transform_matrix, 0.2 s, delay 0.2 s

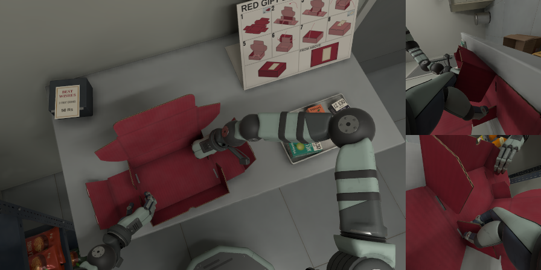R 527 -111 33, 29 -19 -94, 7 98 -18, 0, tips 13 32 104, 18 44 105, 3 42 103, -10 42 101. L 456 134 54, 75 -19 -63, 14 98 -14, 40, tips 13 -13 104, 18 -66 106, 3 -65 105, -11 -66 102. Base. Camera 239 54 1038, 31 -17 -93, -44 -90 2
right matrix: -0.953 0.074 0.295 0.527 0.017 0.981 -0.192 -0.111 -0.304 -0.178 -0.936 0.033; gripper: 0.000; thumb: 0.013 0.032 0.104; index: 0.018 0.044 0.105; middle: 0.003 0.042 0.103; ring: -0.010 0.042 0.101
left matrix: -0.649 0.136 0.748 0.456 -0.017 0.981 -0.193 0.134 -0.760 -0.138 -0.635 0.054; gripper: 0.040; thumb: 0.013 -0.013 0.104; index: 0.018 -0.066 0.106; middle: 0.003 -0.065 0.105; ring: -0.011 -0.066 0.102
base: 0.000 0.000 0.000

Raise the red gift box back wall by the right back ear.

right matrix: -0.955 0.075 0.287 0.526 0.019 0.981 -0.194 -0.113 -0.296 -0.180 -0.938 0.028; thumb: 0.013 0.050 0.096; index: 0.017 0.036 0.102; middle: 0.004 0.036 0.101
left matrix: -0.650 0.137 0.747 0.482 -0.015 0.981 -0.193 0.132 -0.760 -0.137 -0.636 0.049; gripper: 0.038; thumb: 0.013 -0.015 0.104; index: 0.018 -0.064 0.105; middle: 0.002 -0.065 0.105; ring: -0.011 -0.065 0.102
